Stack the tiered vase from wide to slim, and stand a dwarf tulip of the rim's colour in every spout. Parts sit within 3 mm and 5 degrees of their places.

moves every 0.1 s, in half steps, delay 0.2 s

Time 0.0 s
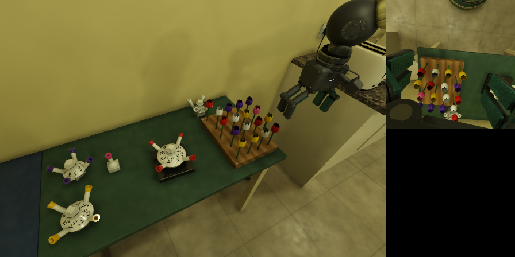C547 R581588354501600500404501473112e670469302

hold
B500500503
B500500512
B500500525
R494500499 B500500537
B500500548
B500500557
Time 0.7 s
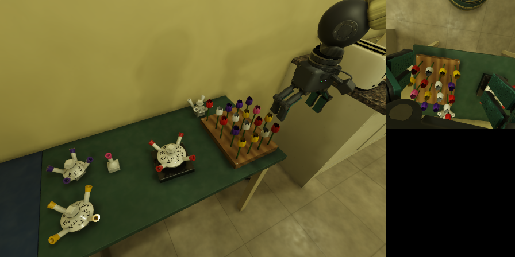C547 R573588352501600500405500468112e666469304

B500500565
B500500570
R497500499 B500500574
B500500576
B500500576
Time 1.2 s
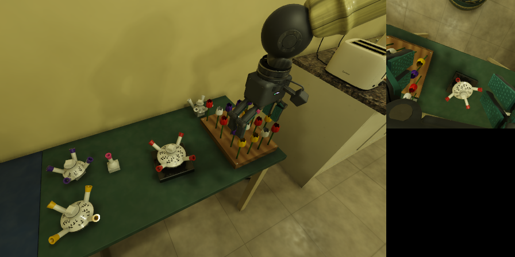C547 R534588335501600500417501444112e635469313

R501498497 B500500573
B500500569
B500500561
B500500553
R501500502 B500500543
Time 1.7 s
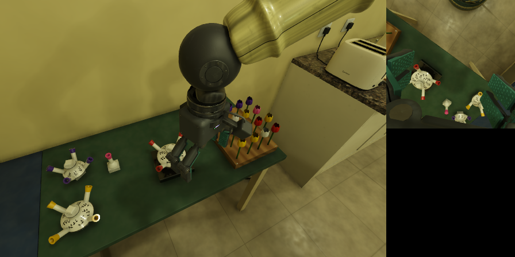C547 R503588309501600500433501426112e610469313

B500500533
R503500501 B500500521
R503500501
R504498502
hold
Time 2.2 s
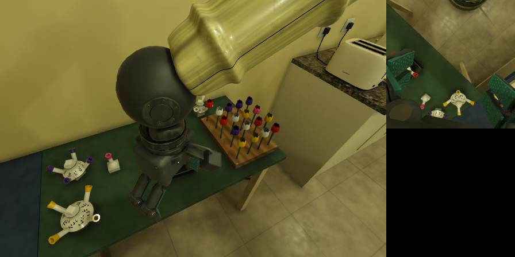C547 R491588294501600500443501418112e593469310

R500500500
hold
hold
hold
R486512505500496500460
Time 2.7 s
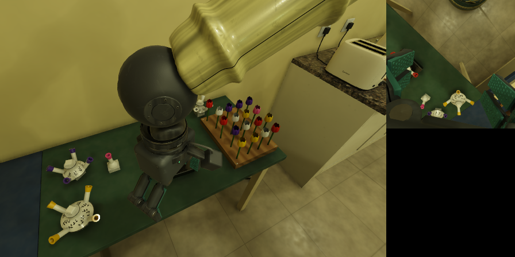C547 R491588294501600500443501418112e593469311

R467526508501490497460
R444544514502482496460
R427556518501478497475
R420560518501474497500e417562527
R419562519502468499500
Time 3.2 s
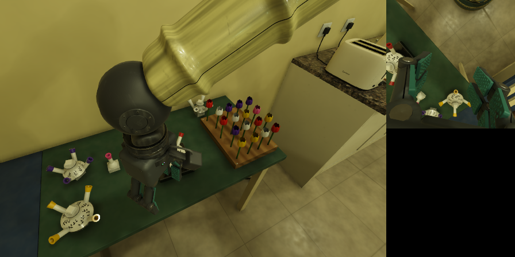C547 R482595296503600501452502413067e585473312

R419564519500466500500
R419560516498466501500
R421558515498464504500
R421558515497464507500
R422558514497464507500e446576527
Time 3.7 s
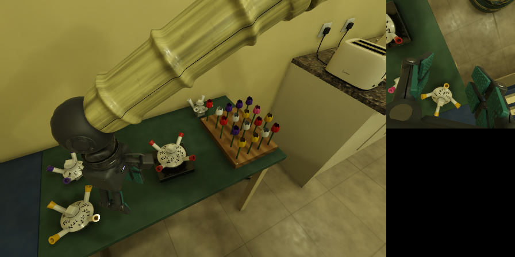C547 R460612301504600501480502402066e563492319

R422556514498464508500e450578526
R422556514498466511500
R421556512496466512500
R420556513496466515500
R417558513496466515500
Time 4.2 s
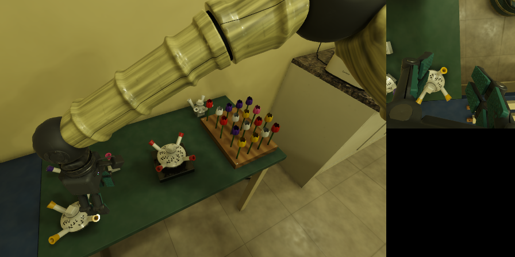C547 R439628305499600498514498401066e547513325

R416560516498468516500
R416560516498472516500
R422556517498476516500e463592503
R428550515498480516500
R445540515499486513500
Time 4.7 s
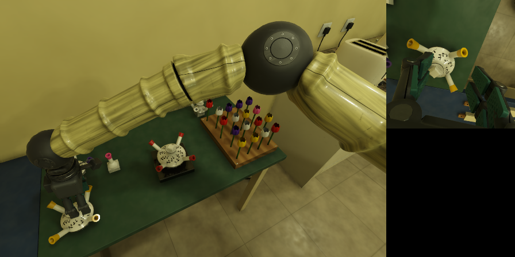C547 R414645309487599491544498410066e533542327

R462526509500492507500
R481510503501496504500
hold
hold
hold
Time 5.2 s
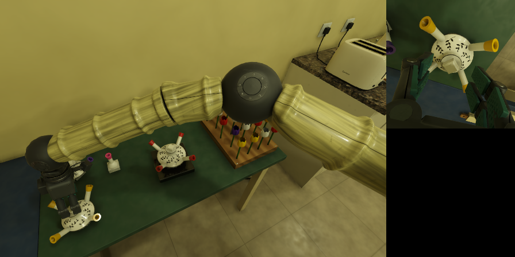C547 R405652311483598489551499414066e528553325

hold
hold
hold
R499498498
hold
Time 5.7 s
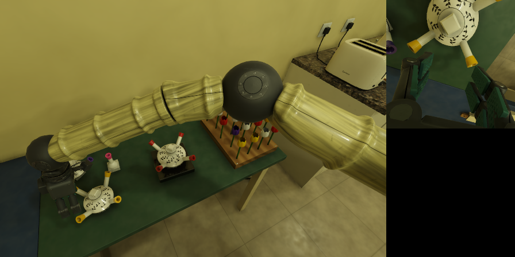C547 R405652311482598489551500414066e528553325

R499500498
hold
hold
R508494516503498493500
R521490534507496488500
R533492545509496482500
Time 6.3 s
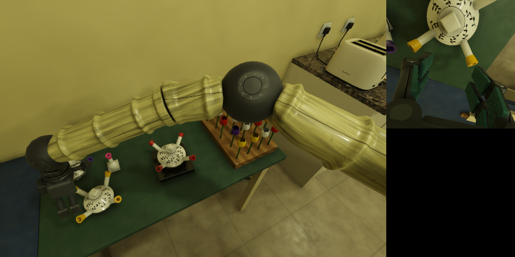C547 R405652311482598489551500414066e528553325

R544500550513496477500
R539506539514498481500
R530506526508502487500e502500503
R518502512504502492500
hold
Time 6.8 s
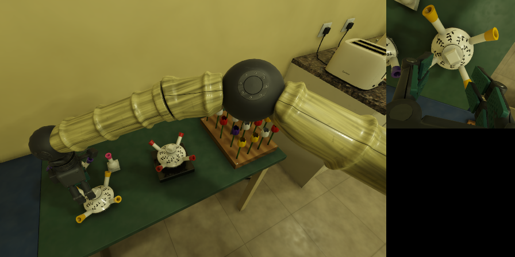C547 R414651322498600498554500416066e528551324

hold
R499500498
R500504500
R500520500
R499538498
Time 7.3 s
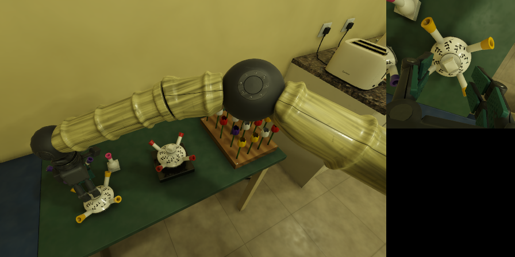C547 R416651324501600500553499415066e528551324

R499550498
R500552500
R502540499
R501528497
R499512498
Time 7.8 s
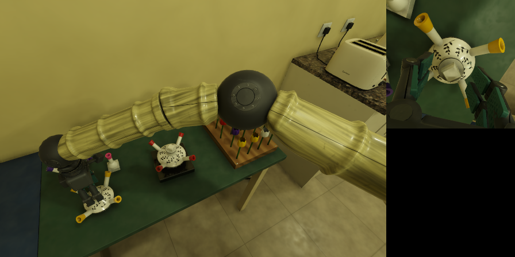C547 R416661324501600500553499415066e527557324

hold
hold
R501500502501500502460
R500500500501500502460
R502500499500500500460
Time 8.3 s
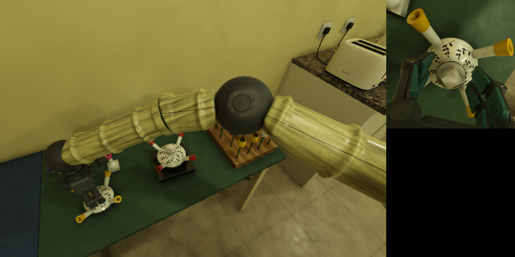C547 R416665323501600500553500415066e526560323

R502498499500500500460
R500500500500500500490
R500500500500500500490
R500500500500500500490
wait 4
R500478500
R501458502
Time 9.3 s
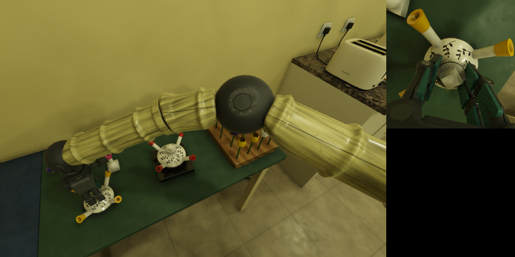C547 R416665323501600500553500415040e526559323

R516446509497504499500e521464520
R533448516493508497500e531464535
R549446530491516497500e543454546
R560442539489522495500e552450552
R570440542491526494500e559448555
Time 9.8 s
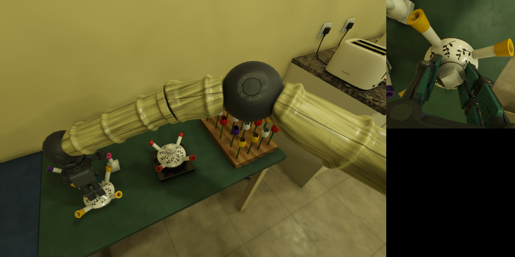C547 R420655326502600497549497413040e533549330

R572442543490530492500
R572448546493532493500
R571452544496534493500
R571454544497536492500
R571458544498534494500
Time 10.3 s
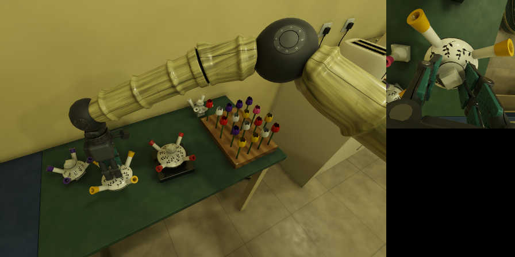C547 R439641338505599489524489404040e549535343

R569464545502534496500e562456531
R570470547505534497500
R572474550506534498500
R571480551509532499500
R571488556510532500500e555460513
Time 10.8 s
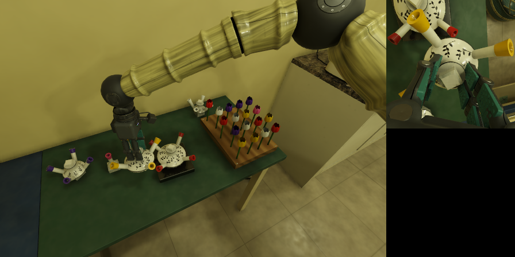C547 R456632350505599489494489401040e563524349

R570494557510530500500e555466513
R563498554510524500500e547472512
R550502546508518502500
R536502531506512501500
R523500520504506499500
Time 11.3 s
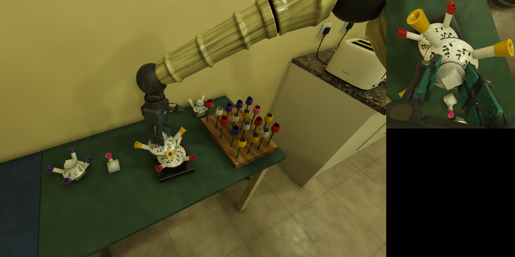C547 R475630365502600497466498406040e579513353

R511496512
R502496503
hold
hold
R500504500
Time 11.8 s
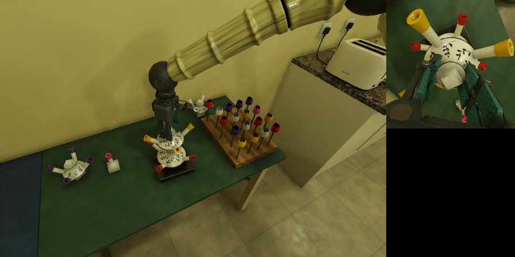C547 R480631371501600501461501408040e582511354

R500510500500502500500
R500514500
R500514500
R500512500
R499510498
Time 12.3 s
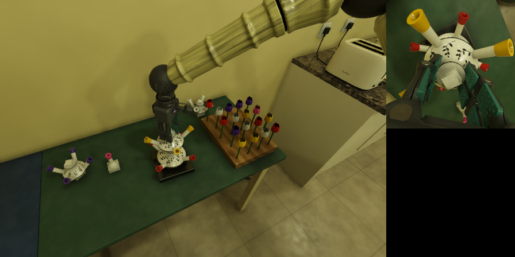C547 R480634371501600500460501408040e581512354

R501508497
R502508499
R502504499
R499502498
R499498498
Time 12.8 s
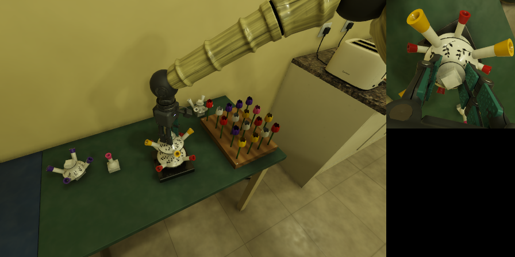C547 R480638371501600501460501408040e580514355

hold
hold
R502500499500500500526
hold
hold
hold
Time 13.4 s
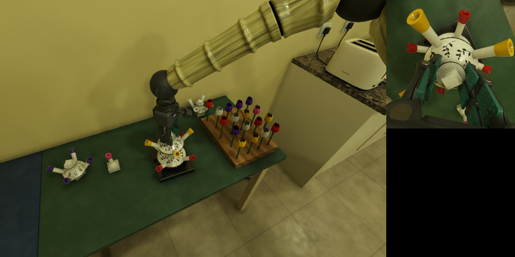C547 R480638371501600501460501408056e580514355

hold
hold
R499488498
R499476498
R499458498e516486499
R501446504
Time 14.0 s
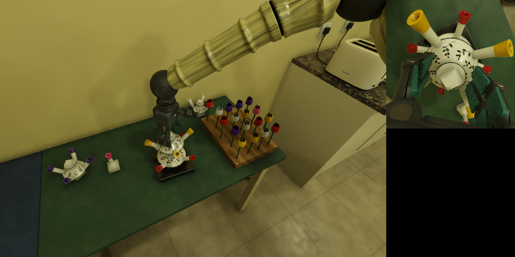C547 R480637371501600500460501408066e580514354

R501444531498502504500
R501452555494506509500
R503464575491510511500
R504474589493514514500e543528539
R507486592496518515500e544530536
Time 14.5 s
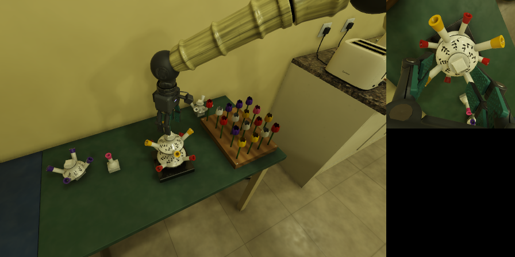C547 R480623379497600498457497410066e589512358

R511494591498520516500e537526530
R512500593503524515500e532520522
R513506595507526514500e526514516
R517514593512528514500e518512512
R517518590515528512500e512508507
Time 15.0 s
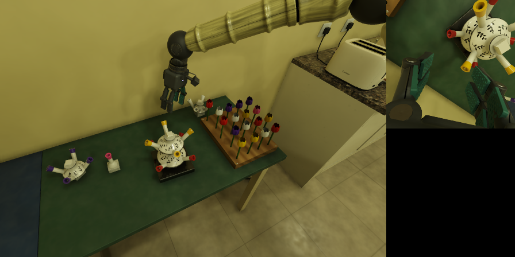C547 R482621402484599497444488418066e597518365

R516520581516524509500
R514518570514518507500
R510516551511512505500
R506512534507508503500
R501504516
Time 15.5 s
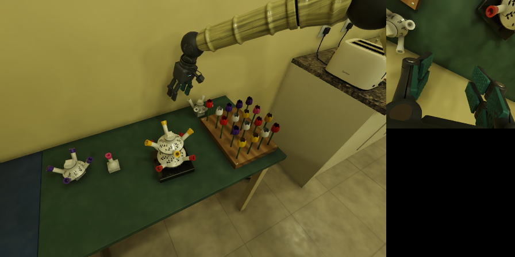C547 R487626426475596512428490432066e599522367

hold
R499498496
R501498497
B500500501
B500500508
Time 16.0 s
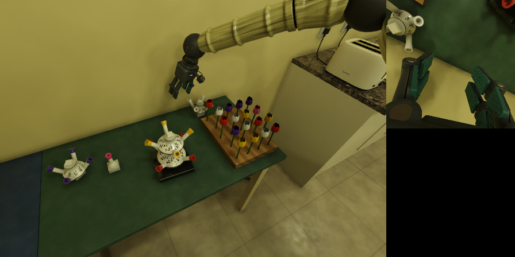C547 R488627431474595516426491434066e598523368

B500500521
R495500496 B500500535
R494500494 B500500548
R494498494 B500500559
B500500566
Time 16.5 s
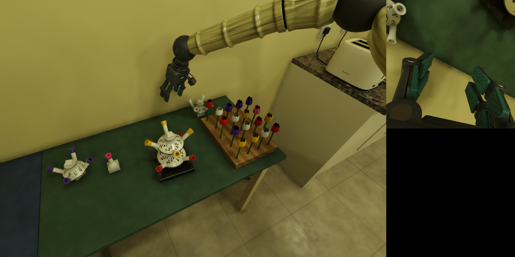C547 R470628420473595514431491428066e582523365

R498498497 B500500570
R499498496 B500500573
B500500570
B500500565
R503498501 B500500556
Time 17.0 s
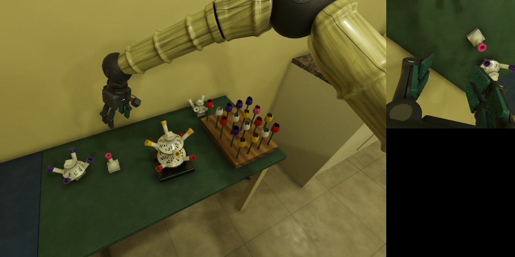C547 R423628379471595507449491414066e548523353

B500500546
B500500532
R504498502 B500500517
R505498504
R504498507
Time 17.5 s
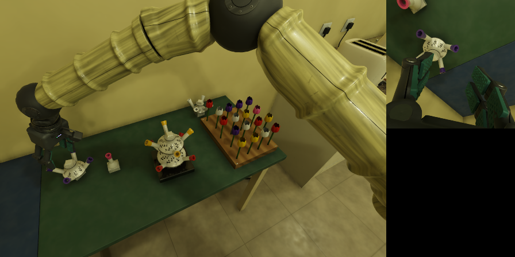C547 R392628337470595502467491406066e520522336

hold
hold
hold
hold
hold
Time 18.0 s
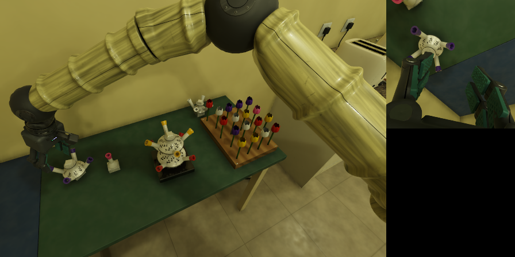C547 R391628336470595501468491406066e519523336

hold
hold
hold
R496512512499502498500
R489530527499504496500
R478554542499508491500
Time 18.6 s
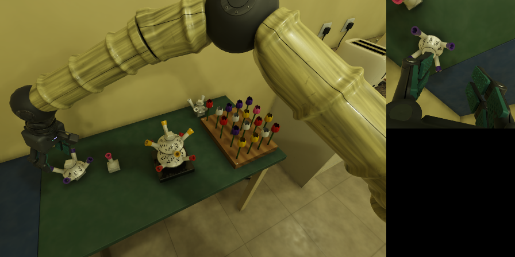C547 R391627337470595501468491406066e519523336

R472570551501514487500
R472574551507516488500
R474570544510516490500
R481552530508512494500
R486534519506508498500
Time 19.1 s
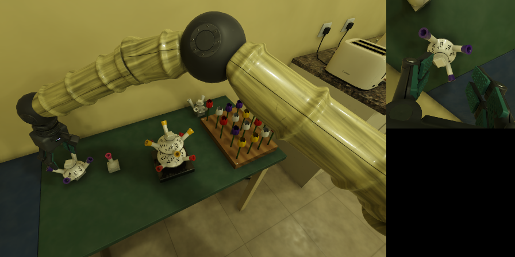C547 R386643348479598504458495409066e508538332

R495514511
R499502503
hold
hold
R497520499e498518504
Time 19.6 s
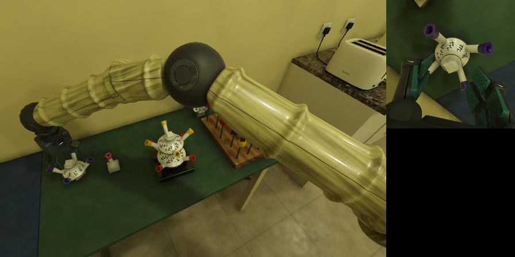C547 R382651353482598510453500412066e502546328

R492540503
R491552504
R491548504
R494538502
R496524501
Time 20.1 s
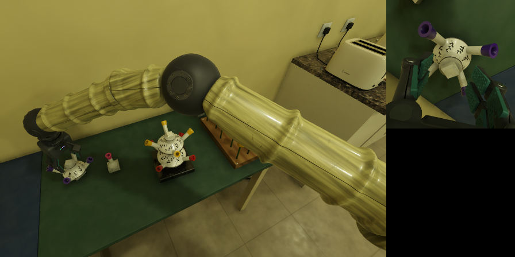C547 R381658353482598510453500412066e500553327

R497510499
hold
hold
R502498499500500500460
R500500500500500500460
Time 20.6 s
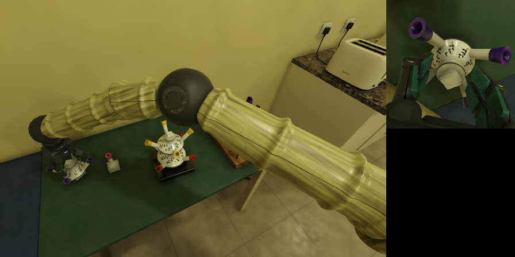C547 R380665354482598510453500412066e498558326

R499500498500500500460
R501500497500500500460
R502498499500500500490
R502498499500500500490
R502498499500500500490
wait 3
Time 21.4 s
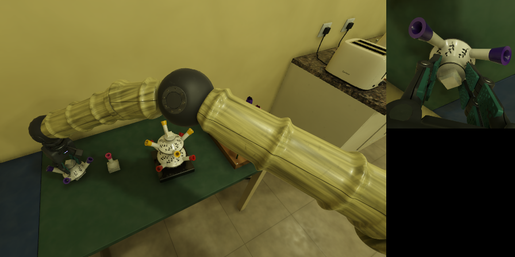C547 R380665354482598510453500412040e498558326

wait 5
R502476499
R501454497
R502434489
R507426478498502501500
R511418466496504501500e522438507
R512412458493506500500e526436506
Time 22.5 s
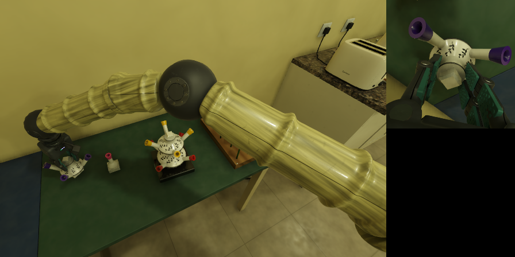C547 R380657354482598510452500412040e499552327

R512410451491506501500e527434504
R513410448490504500500
R515410447490504500500
R513412445490504500500
R513414445489502498500
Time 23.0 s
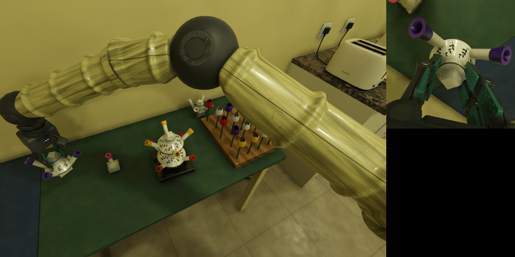C547 R384632341482598504448493415040e508531327

R512416443489502498500
R512420446492500498500e519462497
R512428451493500497500
R511446463
R506464474
